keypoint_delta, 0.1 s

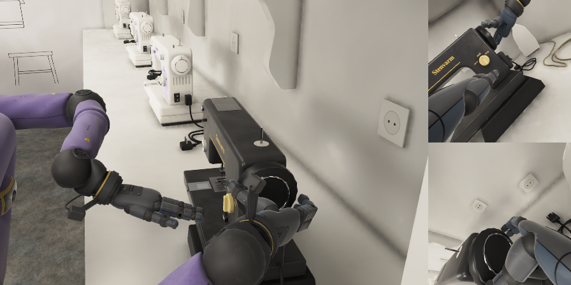R 82 333 580, -19 0 98, 90 39 18, 83, tips 17 -22 98, 26 103 100, 7 103 100. L -107 470 662, 31 95 0, -95 31 -2, 27, tips 52 -88 63, 26 -131 84, 7 -131 84. Camera 585, 0 39 92, 100 1 0

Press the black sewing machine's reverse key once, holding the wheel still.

R501499499513477503485524498t500503502i500494503m500494503 L512510497503500500511494498t499500500i500500500m500500500
